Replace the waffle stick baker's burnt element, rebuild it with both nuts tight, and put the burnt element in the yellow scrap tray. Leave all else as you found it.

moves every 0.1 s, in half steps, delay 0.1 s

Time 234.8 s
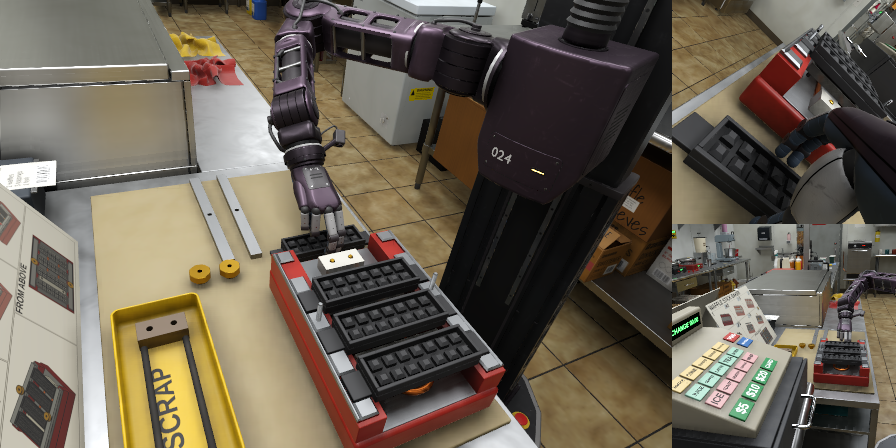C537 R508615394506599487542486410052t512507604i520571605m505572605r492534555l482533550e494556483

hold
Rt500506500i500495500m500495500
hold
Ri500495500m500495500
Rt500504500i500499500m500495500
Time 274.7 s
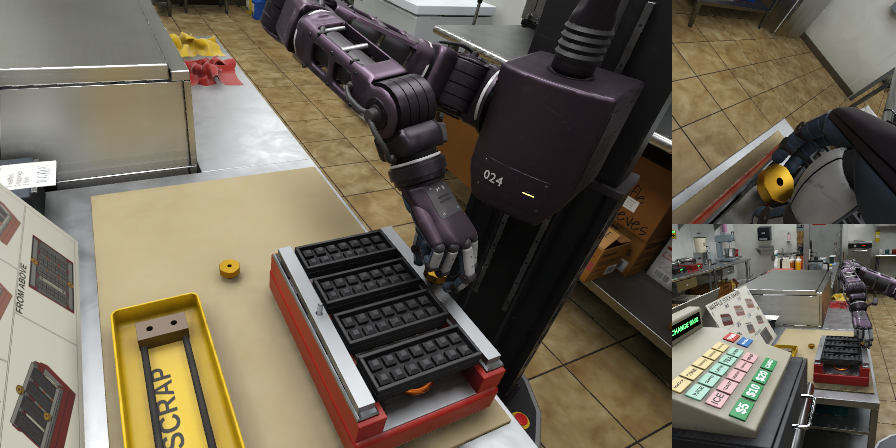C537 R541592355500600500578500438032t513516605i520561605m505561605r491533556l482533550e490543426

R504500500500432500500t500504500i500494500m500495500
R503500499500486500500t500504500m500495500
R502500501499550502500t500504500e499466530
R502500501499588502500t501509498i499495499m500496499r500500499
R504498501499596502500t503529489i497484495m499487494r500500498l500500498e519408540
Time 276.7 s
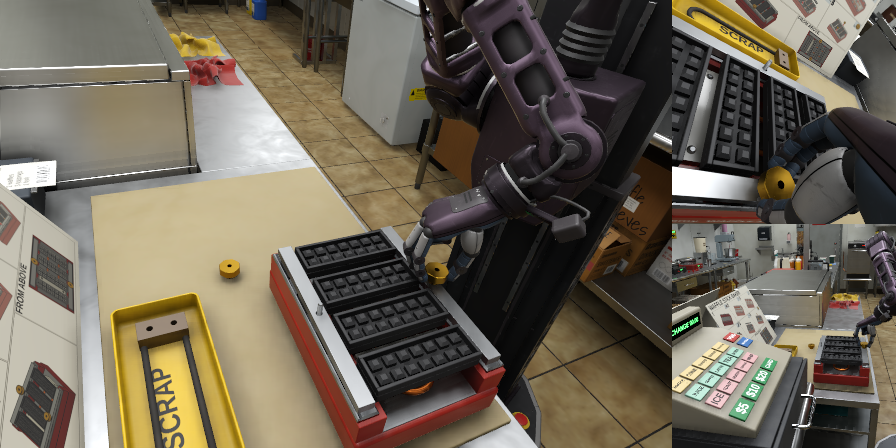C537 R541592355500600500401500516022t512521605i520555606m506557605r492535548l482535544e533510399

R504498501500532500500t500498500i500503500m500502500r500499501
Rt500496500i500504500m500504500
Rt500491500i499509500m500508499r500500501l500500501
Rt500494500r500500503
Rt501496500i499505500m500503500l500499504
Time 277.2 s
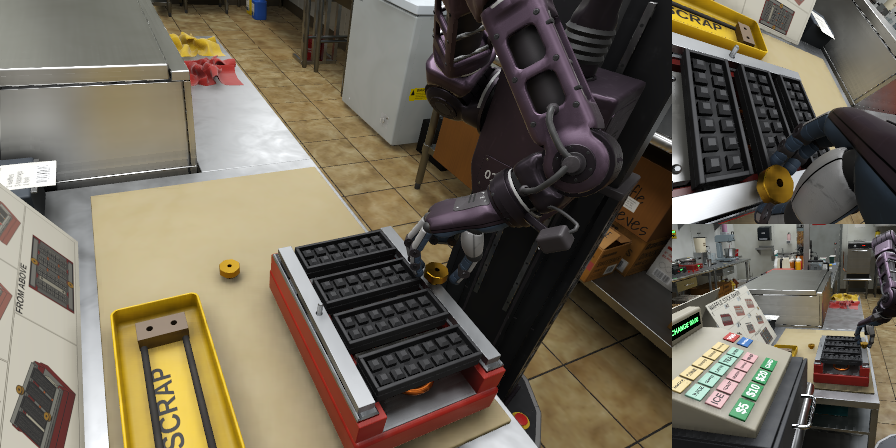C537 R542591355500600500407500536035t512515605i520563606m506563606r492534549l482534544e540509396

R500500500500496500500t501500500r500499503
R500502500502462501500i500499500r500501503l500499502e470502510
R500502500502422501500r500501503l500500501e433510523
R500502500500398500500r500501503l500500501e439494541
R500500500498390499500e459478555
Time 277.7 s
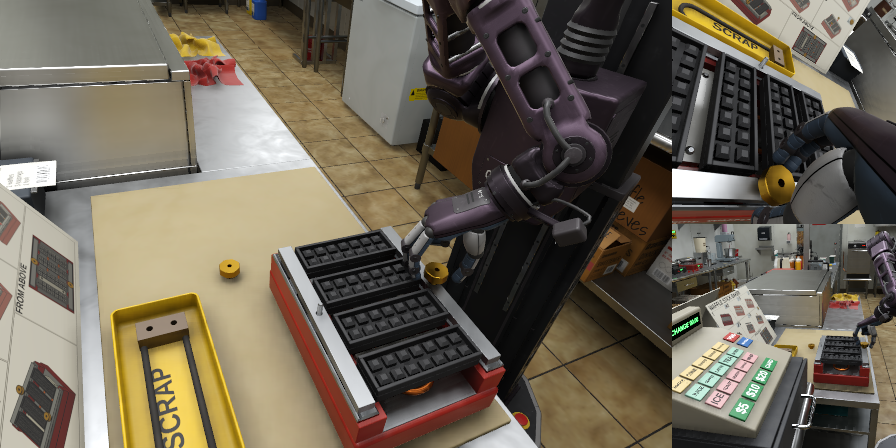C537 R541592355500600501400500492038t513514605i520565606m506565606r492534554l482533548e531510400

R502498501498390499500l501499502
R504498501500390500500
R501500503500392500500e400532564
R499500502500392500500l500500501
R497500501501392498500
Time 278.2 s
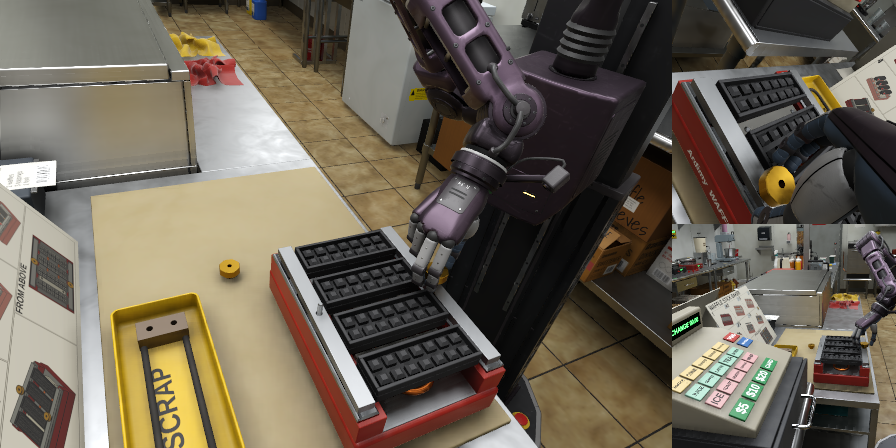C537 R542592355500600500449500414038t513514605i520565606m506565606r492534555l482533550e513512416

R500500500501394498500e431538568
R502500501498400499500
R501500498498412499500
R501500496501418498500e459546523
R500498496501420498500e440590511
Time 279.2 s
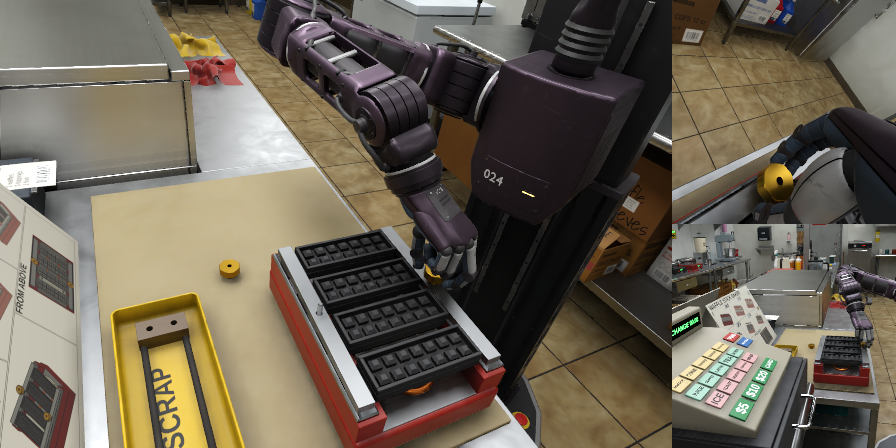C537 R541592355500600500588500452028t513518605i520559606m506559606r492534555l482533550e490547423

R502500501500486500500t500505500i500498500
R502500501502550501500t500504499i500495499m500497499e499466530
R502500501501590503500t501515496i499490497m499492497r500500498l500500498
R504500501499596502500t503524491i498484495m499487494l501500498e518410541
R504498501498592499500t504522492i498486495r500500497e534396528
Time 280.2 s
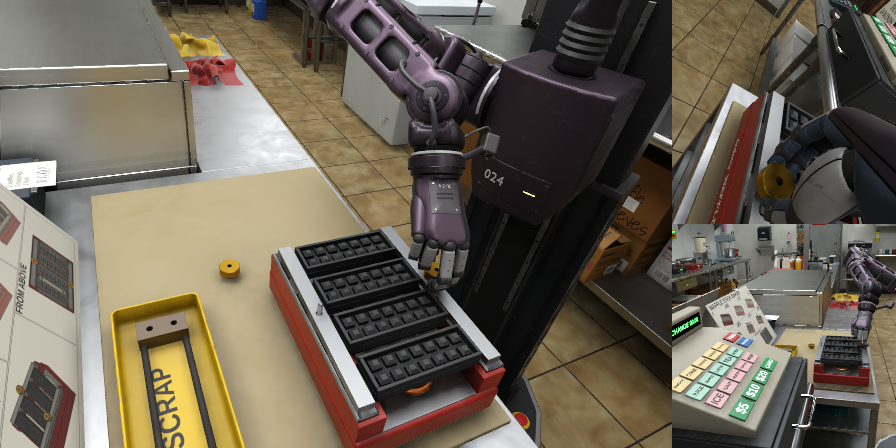C537 R541592355501600501493501400021t512522604i520556606m505555605r492534551l483533546e500523425

R505498498497612501500t503509498i499492498m500496499r500500498l500500498
R505498498499612502500t503507499i499494498m500498499r499500498l500501498e587448424
R505498498501612503500t504506499i499495499r499501498l500501499e620430428
R504498500501612503500t504505499i499496499m500499500r499501500l500501500e637428439
R503498499499614502500t504506499r500501501l500501501
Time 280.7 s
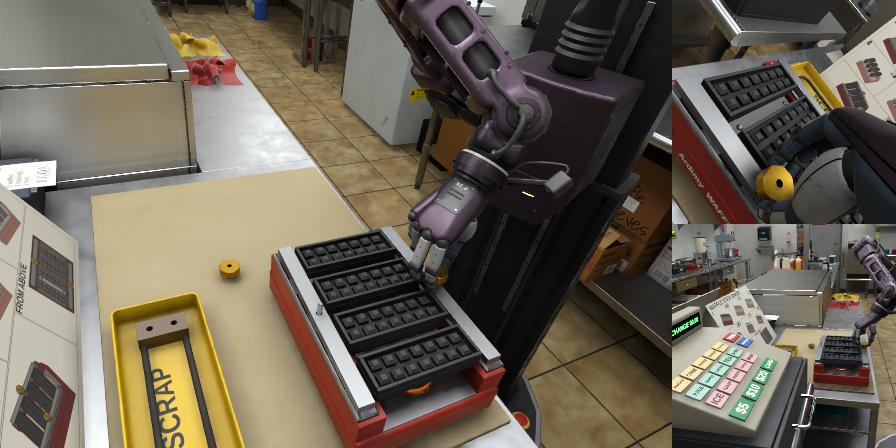C537 R541592355501600501414501449023t512520605i521556606m505556605r491535549l482534544e522510407

R503498497497614503500t504508498i498494498m500498499e570500441
R501500498499614502500t504509498m500496498e563510447
R501500498499600502500t503505499i499496499m500498499e572500459
R503498497499568502500t500501500i501500500m500500501e559494476
R503498497499536502500t500498500i501502500m500502501
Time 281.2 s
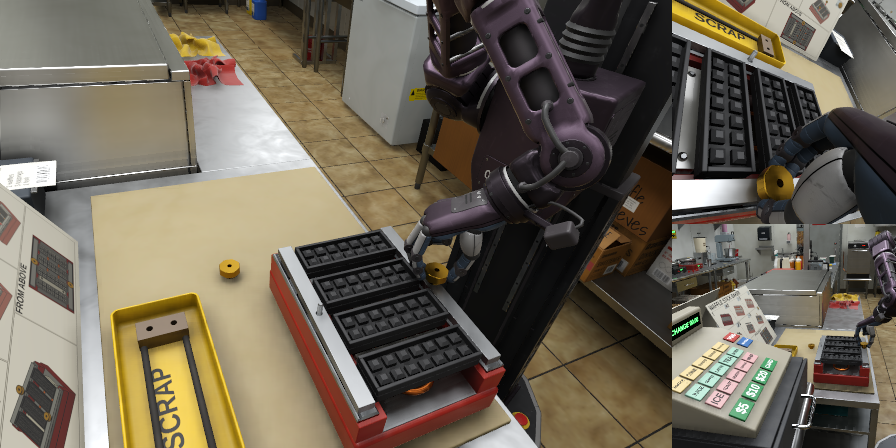C537 R542592355500600500405500531024t512521604i520557606m505557606r492535550l482534545e539509396

R501498498t500496500i500504500m500504500
Rt500492500i500509500m500508499l500499500
Rt500494500i499508500m500509499r500500502l500499502
Rt500497500i499505499m500505499
R500500500500498500500i499501500m500501500l501499503
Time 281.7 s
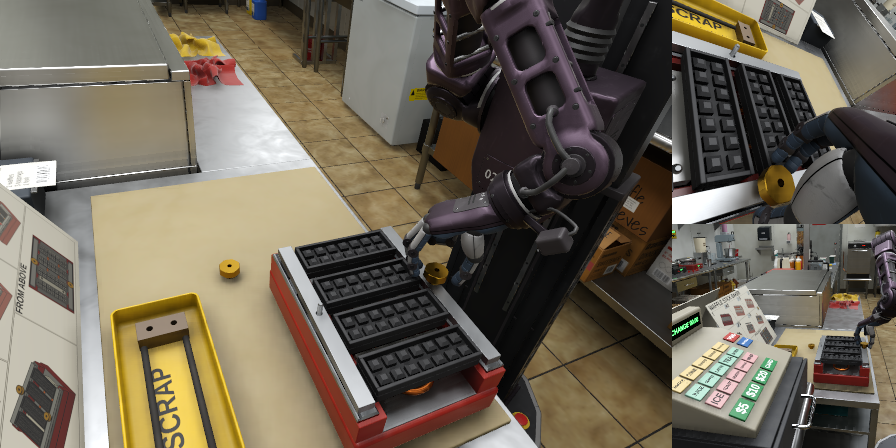C537 R542592355500600500407500537039t512514604i520565606m505565605r492535551l482533546e540509396

R500500500500466500500i500499500r500500502e476500512
R499500502500424500500t501500500i500499500l501499502e437508525
R499500502498398499500r500500502e435496541
R500500500498392499500l500500501e458480554
R504498501500390500500r500500501l500500501
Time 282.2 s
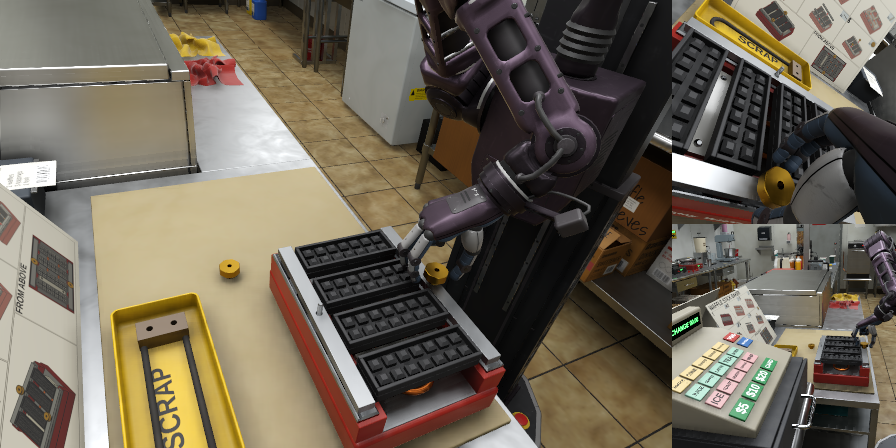C537 R541592355500600500403500476039t513514604i520565605m505565605r492535554l482532549e530508403

R504498501500390500500
R502498501500390500500r500499501e398530564
R500500500498392499500
R500502500498392499500
R500500500500390500500r500500501e430538571
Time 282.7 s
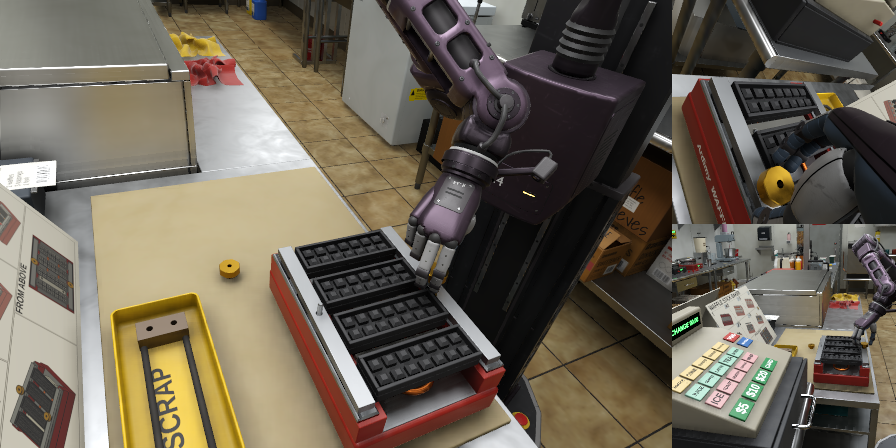C537 R542592355500600500456500410039t513514604i520565605m505565605r492534555l482532550e513512416

R499500502500400500500
R500500500501410498500
R501500498501420498500e462540522
R502498494498420499500e442584512
R501498496498420499500e434622500
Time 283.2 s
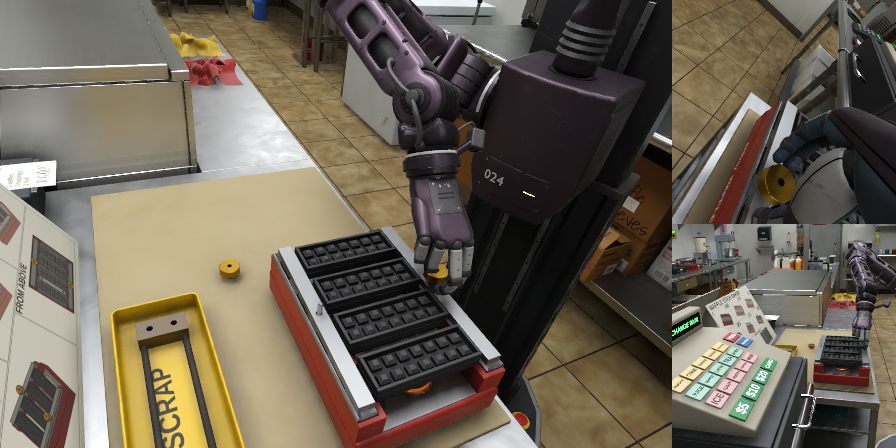C537 R542592355500600500541500409039t513514604i520565605m505565605r492534556l482532550e497526429

R498502499500414500500t500505500i500495500m500495500
R497500501502404501500
R503500499500404500500i500495500m500495500
R504500500498428499500t500504500i500495500m500495500
R504500500500472500500t500504500i500495500m500495500
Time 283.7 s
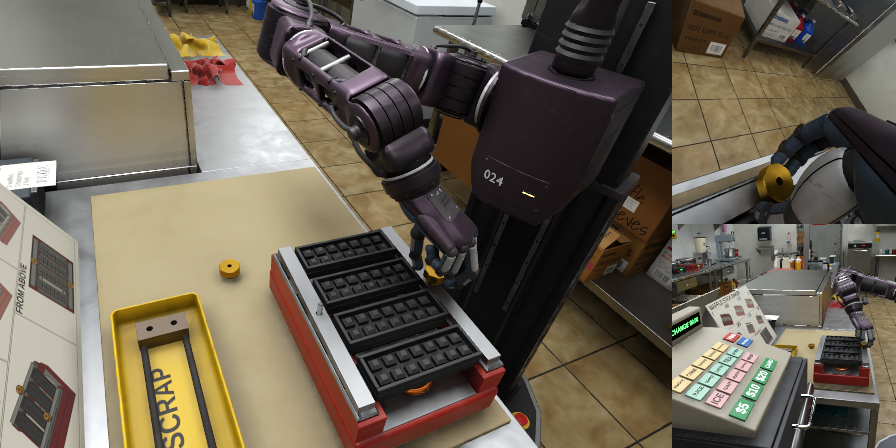C537 R541592355501600500592499460028t513519604i520559605m505559605r492534556l482532550e490548421

R502500501501538503500t500504500
R502500501501584503500t500504499i500497499m500497499e502440546
R504498501498598499500t503525491i498487495m499488494r500500498l500501499
R502498501498596499500t506540479i497478491m499479489l501500498e530398533
R503498499498590499500r500500497
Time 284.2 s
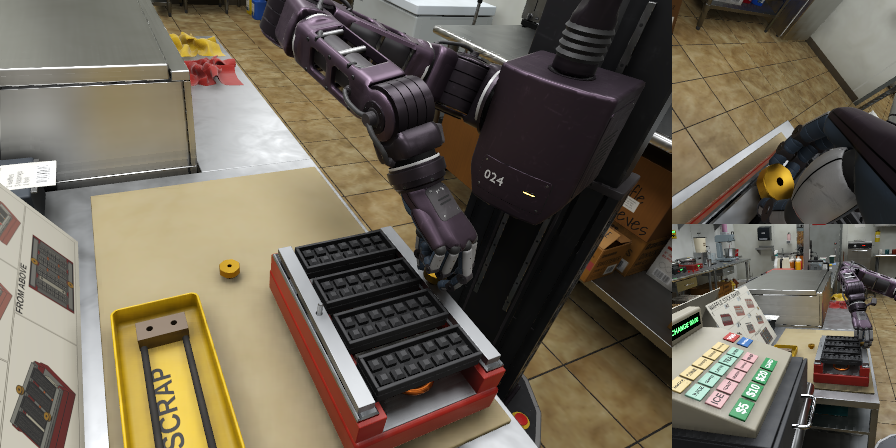C537 R541592355500600500562500422022t512522604i520556605m505556605r492534555l482533549e491540427

R503498499500586500500t505537482m499480491l501500498e539426500
R503498499500586500500t504534484i496482494m498481492r500500498l500500498e525464484
R503498499500598500500t504529488i496485495m498484494r500500498l500500498
R503498499500606500500t504522492i497488497m499488496r500500498l500500498
R501498498497612501500t503516495i498491498m499491497r500500498
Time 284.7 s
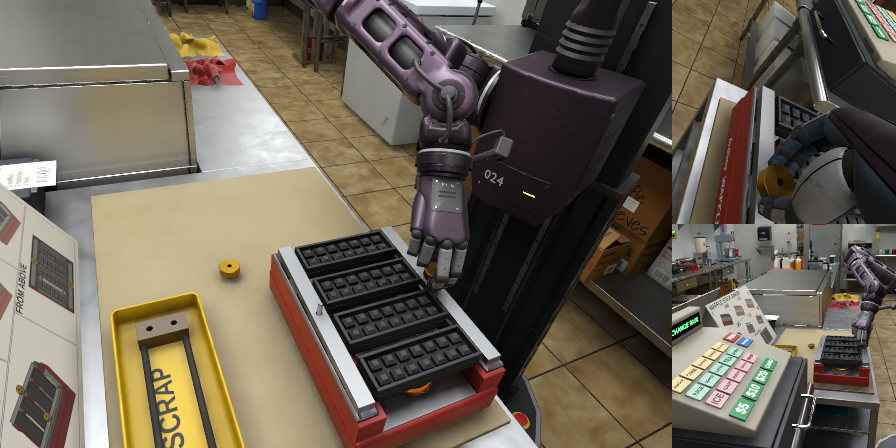C537 R542592355500600501478501402021t512523604i521556605m505556605r492534551l482533546e501522422

R501498498499614502500t503511497i498493498m499493497r500500498l500501498e583450423
R503500499500614500500t501509498i498495499m500495498r500500498e612432426
R503500499500614500500t501507499i499496499m500496499r500501498e634428436
R501498498500614500500t501508498l500501499e623450442
R501498498500614500500t502513497i499494498m500495498e576496442
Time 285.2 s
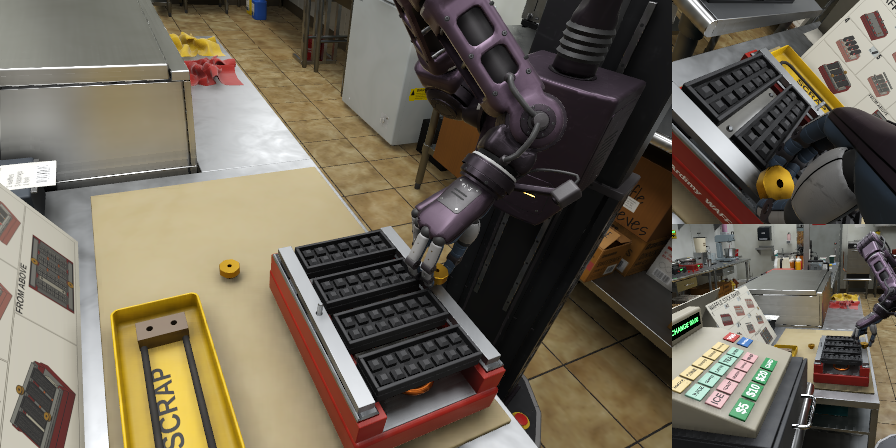C537 R542592355500600500406500465023t513520605i520556605m505556605r492535548l482534544e527508405

R501500498500612500500t502516496i499493498m500493497r499501499e558512445
R500500500502604501500t501511498i499495499m500495498r500501499e566506457
R502498501501572503500t500503500i500499500m500499500r500499500e559496474
R502498501500540500500t500498500i500502500m500502500r500499501
R500500500t501496500i500504500m500503500e514498497
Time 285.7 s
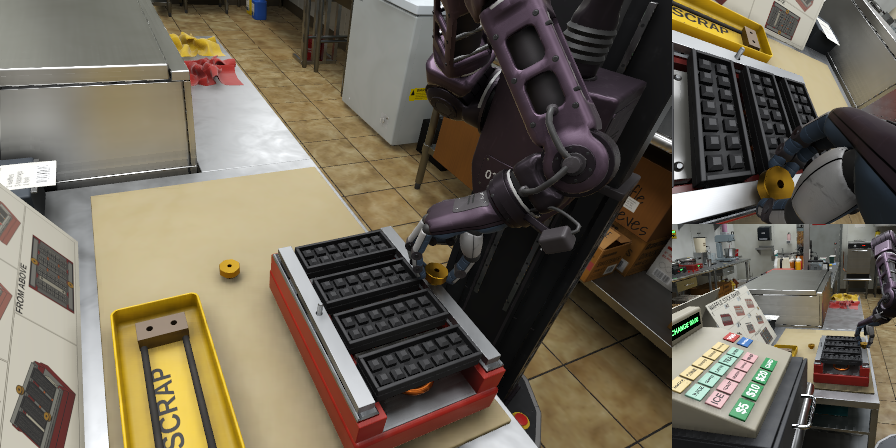C537 R542592355499600500406499535023t512521605i520556605m506557606r492535548l482534543e539509396

R500500500500504500500t501494500i500506500m500505500l500500501e509498499
Rt500493500i500508500m500507500r500500503
Rt500496500l500499504
Rl500499503
Rr500500502
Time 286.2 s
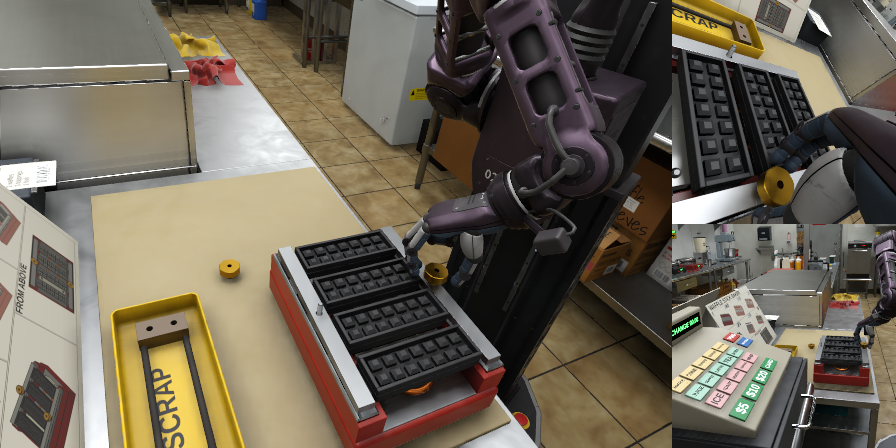C537 R541592355500600500408500539038t513514605i520565605m506565606r492534551l482534546e541509396

R502502501500472500500l500500501e476502508
R501502503501432498500m500499500r500500502l500500501e438508521
R501502503501402498500l500500501
R502500501498390499500r500500502l500500501e454482553
R502498501497388501500l501500501
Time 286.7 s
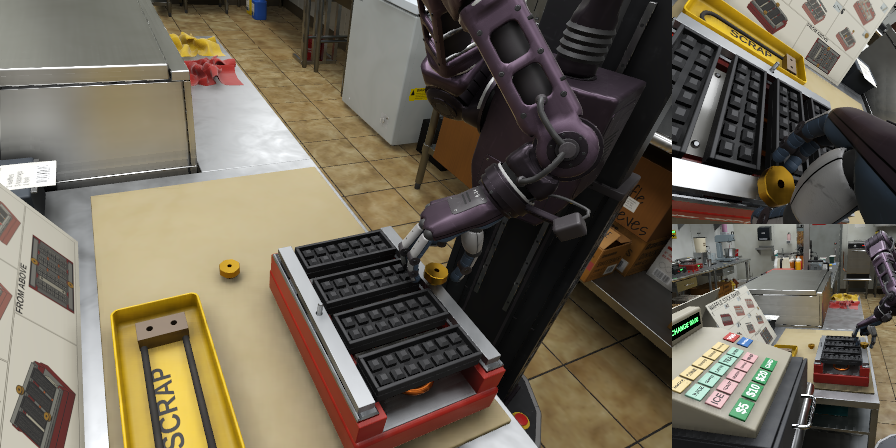C537 R541592355500600500402500481039t513513605i520565605m506564606r492534554l481533548e531509402

R504498501500388500500r500500502l501500501
R502500501500388500500l500500501e400526564
R500500500500388500500l500500501
R500500500500390500500
R500500500501390498500e425538572
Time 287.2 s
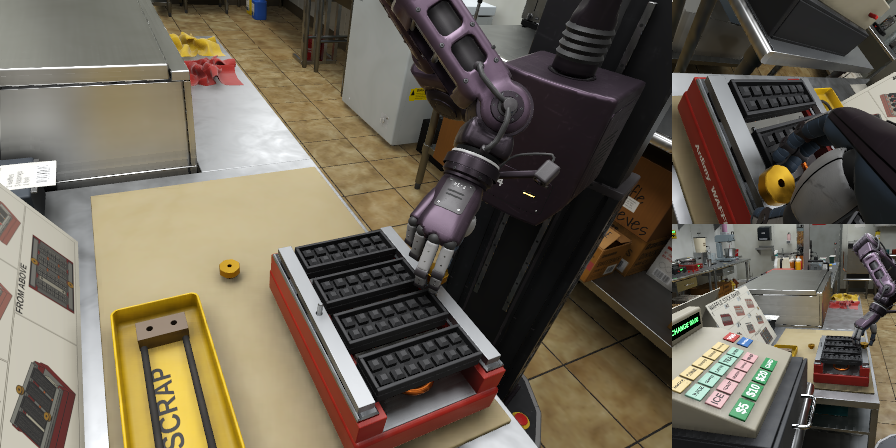C537 R542592355499600500460500408039t513513605i520565605m506564606r492534555l482533549e510514419

R502500501501396498500
R500500500501408498500l500500501
R501498498498418499500
R500498496498422499500e445574515
R501498496498420499500e429618505
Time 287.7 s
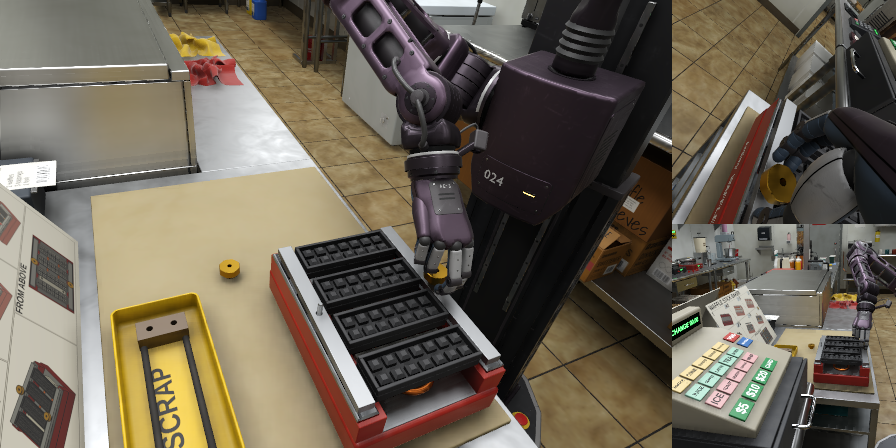C537 R542592355499600500538500408039t513513605i520565605m506564606r492534555l482533550e498524428

R498502499501418498500t500505500i500495500m500494500e439628491
R498502499500408500500
R503500499500402500500t500505500i500495500m500494500
R504500500500418500500t500505500i500495500m500495500
R504500501500454500500t500504500i500495500m500499500
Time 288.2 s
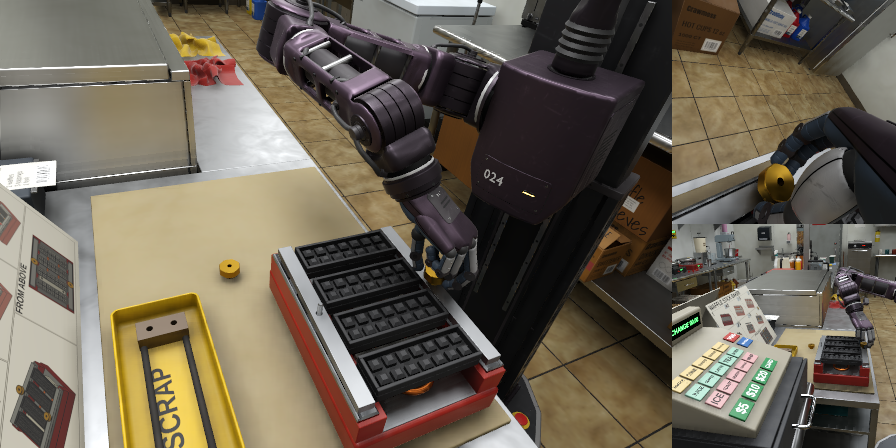C537 R542592355500600500591500459027t513519605i520559605m506558606r492534555l482533550e490548421

R502500501499520502500t500504500e499484513
R502500501499574502500t500507498i499497499m500494498l501500499
R502498501500598500500t502522493i498490497m499486495r500500498l501500498e509422549
R503498499500598500500t504533485i497483494m499480491e525404535
R503498499500592500500t504531486r500500497l500500498e541394520
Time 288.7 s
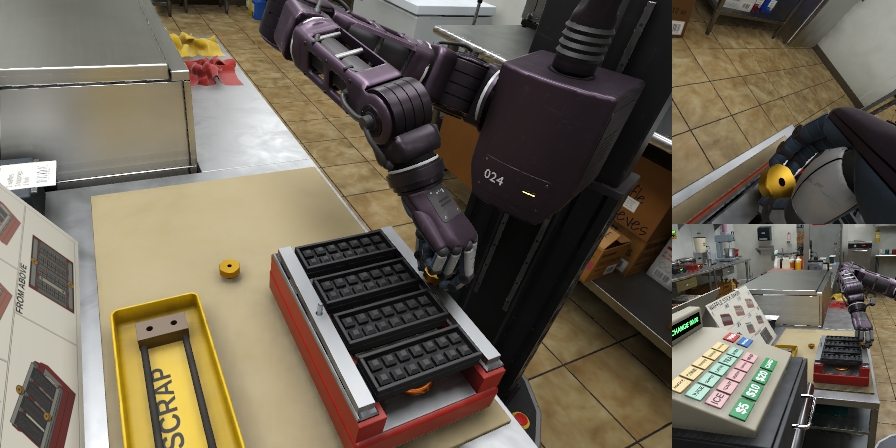C537 R541592355500600501566501425022t513523604i520557605m505557606r492534555l482533549e491541426

R503498499498586499500t503530487m499481492l500500498e544414504
R502498501500584500500t502527489i498486495m498483493r500500498e530452490
R502498501500594500500t501523492i498488497m499486495r500500498l501500498
R503498499500604500500t501518494i499490497m500487495r500500498
R503498499499614502500t500514496i499492498m500490496r500500498l500500498
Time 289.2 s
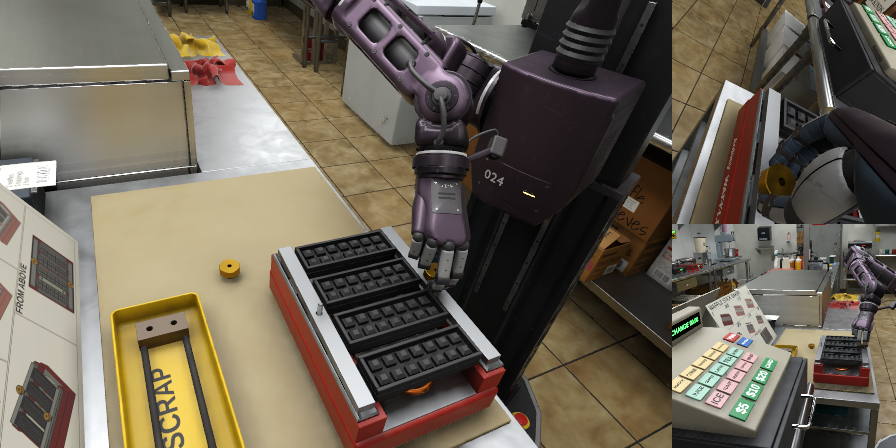C537 R542592356500600501494501400021t514523604i520557605m505557606r492534551l483533546e499524426

R503498499499614502500t500510497i499494498m499491497r500500498l500500498e575456424
R503498499500614500500t499508498i499496499m499493498r500500498e604438426
R503498499500614500500m500492498r500500498l500501498e626430435
R502498501499616502500t500512497i499495499m500491497r500501498e630444441
R502498501499612502500t501516495i498493498m500490496e578492442
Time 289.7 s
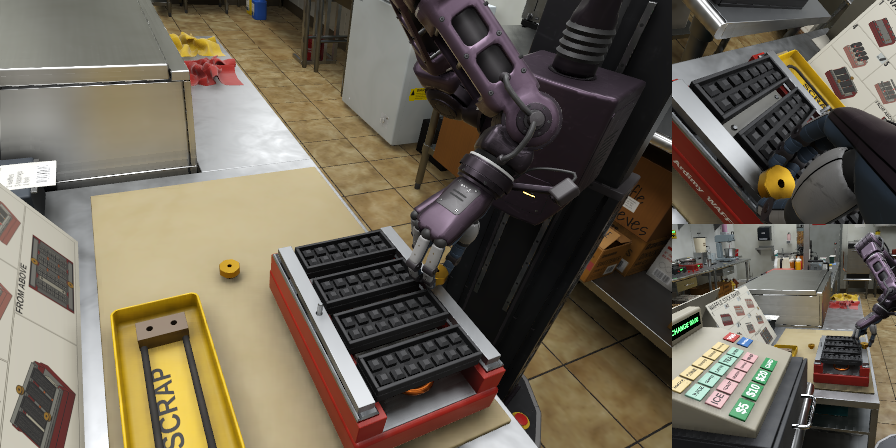C537 R542592355500600500408500460022t513521604i521556605m505557606r492534548l482534543e526509405

R500498500500612500500l500501499e553512446
R500500500500610500500t501513497i499494499m500491497l500501500e565506454
R502498501500584500500t500506499i500498500m500497499e567494470
R504498501500550500500t500499500i501502500m500502500l500499500
R502498501500522500500t500497500i500503500m500503500l500499500
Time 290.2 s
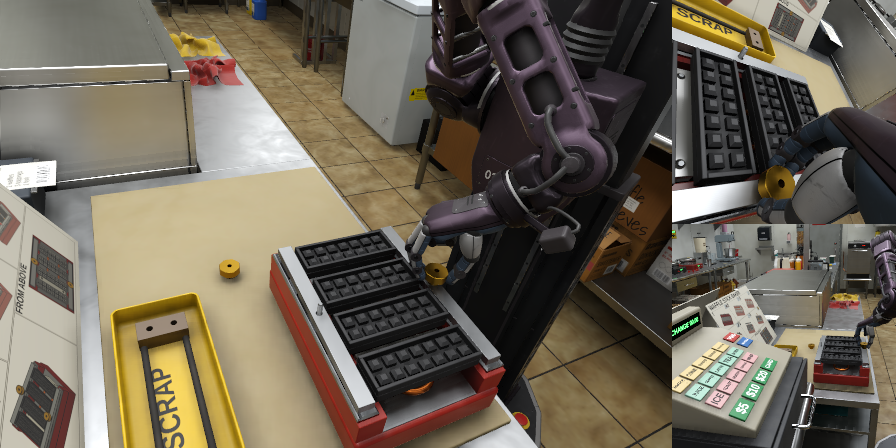C537 R542592355500600500407500537024t512521604i521557605m506558606r492535547l482535543e540509396

Rt500495500i500505500m500504500e510500497
Rt500492500i499508500m500508499r500500502l501499503
Rt500495500i500506500m500506499r500499503l500499503
Rm500503499l500499505
R500500500500484500500r500499505e485500505
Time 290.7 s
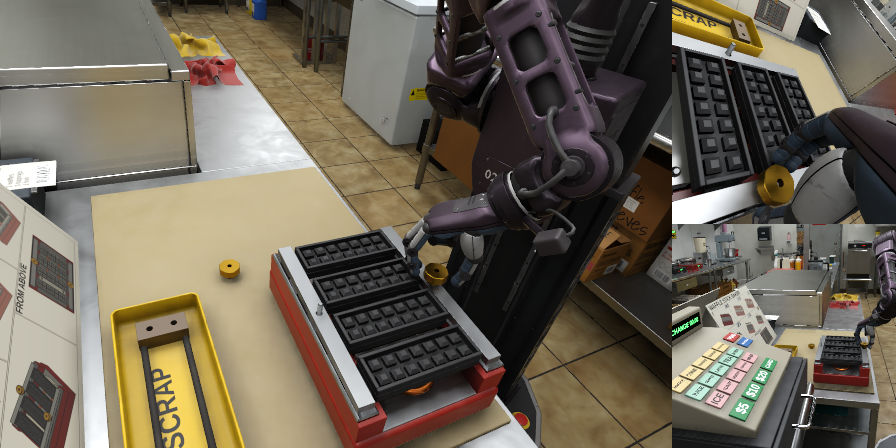C537 R542592355500600500408500540038t512514604i520565605m506565605r492534550l482533545e541509395

R502500501501444498500l501500503e450506517
R502500501501408498500e420512529
R500500500500390500500r500500502l500500501e441490546
R500500500497390501500l500500501e467474558
R504498501499388502500
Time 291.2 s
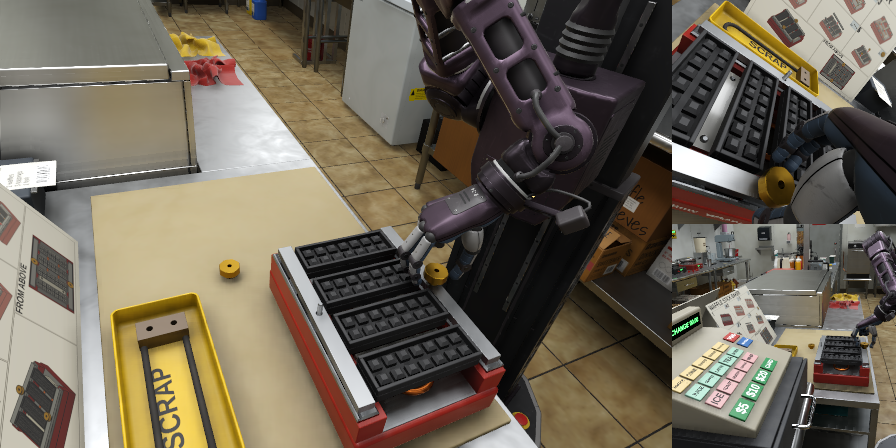C537 R541592355500600500403500478039t512514604i520565605m506565605r492533554l482533549e530510401

R503498503500390500500e411516564
R499500502501390498500
R497502501501390498500
R500500500500390500500
R502498501498394499500e439534564
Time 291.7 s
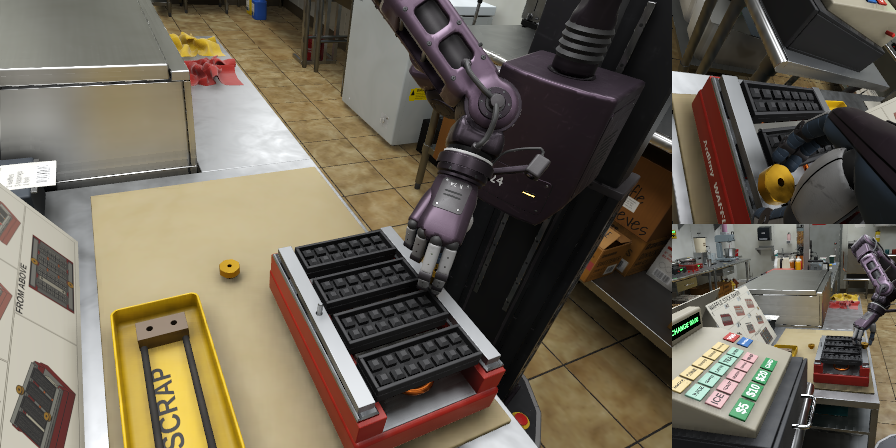C537 R542592356499600501473501404039t512514604i520565605m506565605r492533555l482533550e508515421

R502500501501406498500
R501500498501416498500
R501498496499422497500e452560520
R500498496498420499500e428608513
R498500499500418500500t500502500i499497500m500498500e432630497
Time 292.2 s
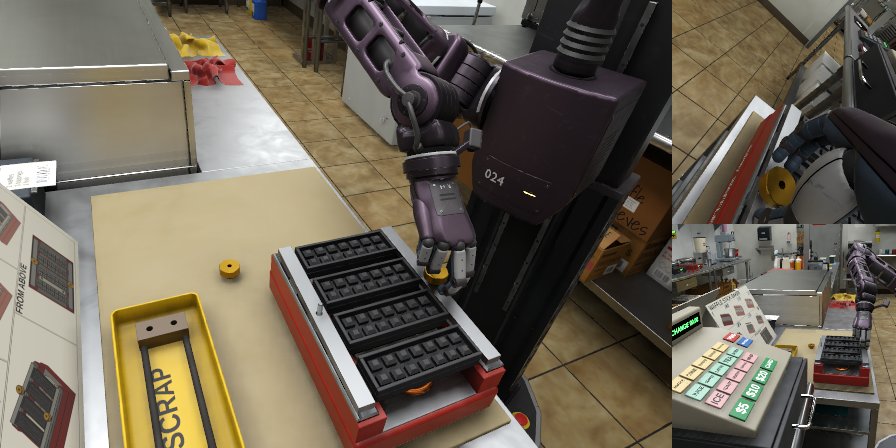C537 R542592355500600500546500411039t512514604i520565605m506565605r492533555l482533550e496528429

R498502499500412500500t500505500i499495500m500490500
R503500499500402500500i500495500m500493500
R504500500500412500500t500505500i500495500
R504500500500438500500t500504500i500495500m499500500
R502500501500498500500t500504500i500495500e499498502
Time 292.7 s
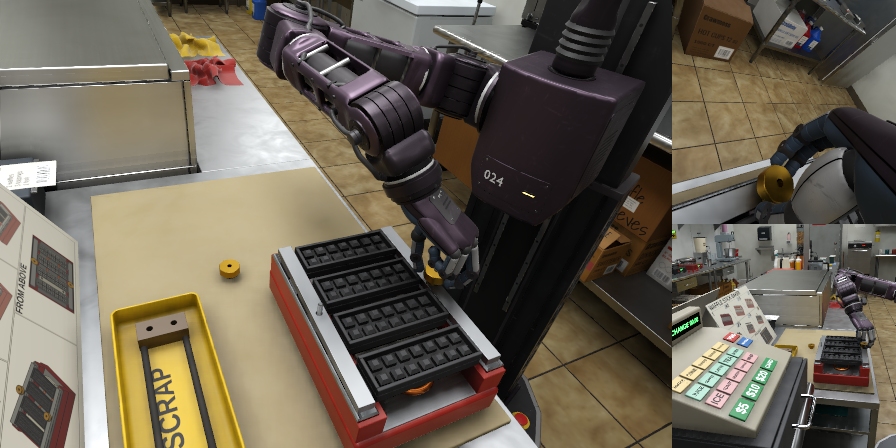C537 R542592355500600500593500463027t512519604i520558605m505559605r492533555l482533550e490549421

R502500501499560502500t500504500i500499500e499458536
R502498501499594502500t501512497i499494498m500493498
R504498501498598499500t504529488i498484494m500484493r499500498l500500498e521408540
R504498500498592499500t507541477i497476490m499478489
R504498500500588500500t507537480i497478491m499481491r500500497l501500498
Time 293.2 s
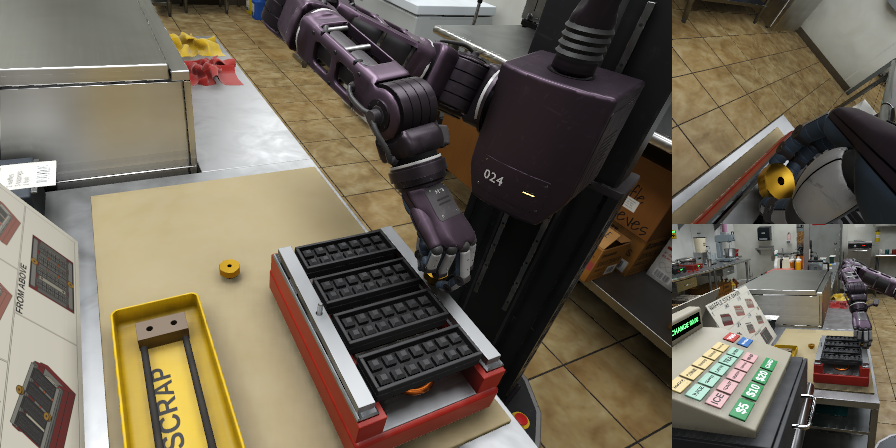C537 R541593355500600500550501413019t511524604i521556605m503555604r491533554l482533548e494532428

R504498500500584500500t507536482i496479492m501483493l501501498e533444493
R506496500500588500500t508530486i494482494m505492497r500500498
R507496498499600502500t507523491i495485495m504494498r500500498l500500498
R510498497499610502500t507516495i495488497m503496499r500500498l500500498
R510498497497612501500t506511497i496490497m502499500r500500498
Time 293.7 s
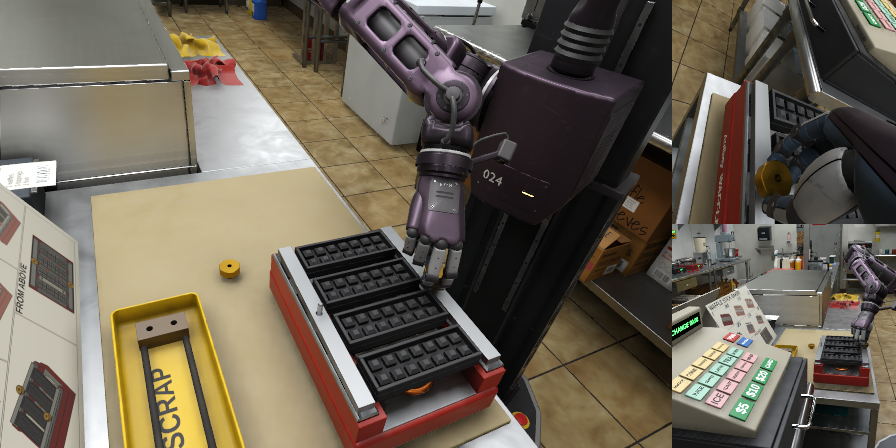C537 R541592356500600501471501404018t510524604i522557605m504553604r492533551l482534546e503521421

R508498497497612501500t506508498i496492498m501500500r500500498l500500498e588452422
R508498495499612502500t506506499i497493499m501501501r500501498e622430429
R507498494501612503500t506505499i498494499m501503501l500501499e630438436
R507498494499612502500t507507498i498492498m501501501e594478440
R504498495499614502500t506510498m501497499r499501500e563506443
